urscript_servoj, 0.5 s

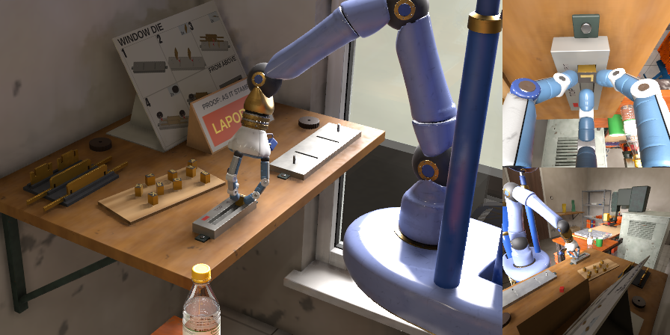R joints -3 13 28 117 22 45 -141, 383 272 42, -6 39 -92, -90 37 21, 18, tips 0 -19 147, 17 11 147, -10 6 144. Torso joints 366. Base. Camera -629 1480 911, 56 -69 -45, -77 -64 2
servoj([-0.0443, 0.2329, 0.4888, 2.0429, 0.3811, 0.7805, -2.4576])
rq_move(223)
set_thumb([0.000, -0.019, 0.147])
set_index([0.017, 0.011, 0.147])
set_middle([-0.010, 0.006, 0.144])
set_torso([0.366])
set_base([0.000, 0.000, 0.0000])

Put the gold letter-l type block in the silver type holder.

rq_move(199)
set_thumb([0.000, -0.025, 0.147])
set_index([0.021, 0.011, 0.146])
set_middle([-0.020, 0.011, 0.146])
